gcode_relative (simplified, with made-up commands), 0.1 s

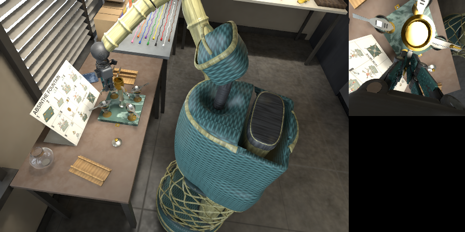R 660 -89 1001, 1 0 -100, -88 48 -1, 11. Base. Camera 34 593 1869, 19 -59 -78, -92 -39 7

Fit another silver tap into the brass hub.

G91 G1 X-0.4 Y-1.4 Z-0.2 A0.0 B0.0 C0.0 S0.4
